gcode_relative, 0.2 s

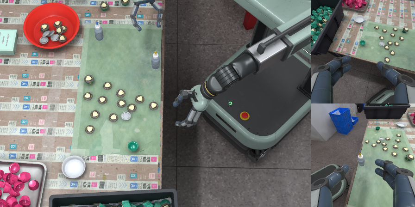R 494 -340 173, 40 64 -66, 85 -53 -1, 60, tips 0 -41 146, 12 36 147, -12 36 147. L 690 27 211, 52 -29 -80, -53 -85 -3, 61, tips 0 42 146, 12 -36 147, -12 -36 147. Camera 1260 503 1755, -31 -32 -89, -72 69 0

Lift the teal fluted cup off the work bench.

T1 G91 G1 X3.7 Y0.9 Z-27.0 A6.6 B-3.2 C3.8 S52.7
T1 M100 (thumb) 0.0 3.1 -1.0
T1 M100 (index) 0.0 -6.9 -1.0
T1 M100 (middle) 0.0 -6.9 -1.0
T2 G91 G1 X27.8 Y-16.1 Z-34.4 A0.9 B-1.8 C-0.9 S54.0
T2 M100 (thumb) 0.0 -2.4 -1.0
T2 M100 (index) 0.0 7.1 -1.0
T2 M100 (middle) 0.0 7.1 -1.0
